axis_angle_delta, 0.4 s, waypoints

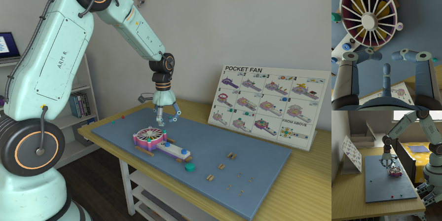R 443 38 80, -1 1 -100, 93 37 0, 24, tips 0 -20 133, 18 10 133, -17 10 133. Base. Camera -111 -498 441, 67 64 -37, 67 -74 -6

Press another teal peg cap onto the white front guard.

position: 8.8 6.6 -2.0; rotation: 0.00 -0.03 1.00 27.6; gripper: 2.5; thumb: 0.0 0.0 0.0; index: 0.0 0.0 0.0; middle: 0.0 0.0 0.0
base: 0.0 0.0 0.0
